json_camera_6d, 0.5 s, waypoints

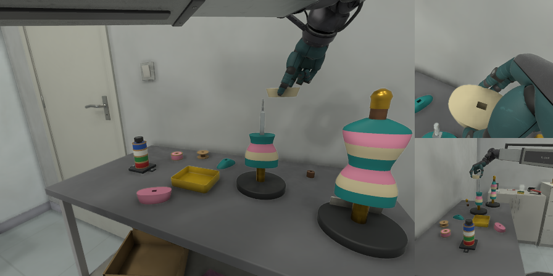R 206 -132 513, -33 85 42, 43 -26 86, 53, tips 16 14 122, 23 83 123, 6 81 123, -8 29 64, -17 31 57. Base. Camera 1094, -4 -97 -25
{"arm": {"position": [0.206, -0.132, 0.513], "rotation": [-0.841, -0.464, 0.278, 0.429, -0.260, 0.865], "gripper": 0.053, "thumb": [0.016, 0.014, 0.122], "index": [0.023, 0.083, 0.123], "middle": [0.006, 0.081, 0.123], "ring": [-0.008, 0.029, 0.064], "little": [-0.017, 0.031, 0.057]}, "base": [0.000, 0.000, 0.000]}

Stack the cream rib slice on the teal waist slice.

{"arm": {"position": [0.192, -0.140, 0.509], "rotation": [-0.880, -0.443, 0.172, 0.310, -0.261, 0.914], "gripper": 0.039, "thumb": [0.016, 0.030, 0.119], "index": [0.023, 0.080, 0.123], "middle": [0.006, 0.069, 0.120], "ring": [-0.008, 0.029, 0.063], "little": [-0.016, 0.030, 0.058]}, "base": [0.000, 0.000, 0.000]}
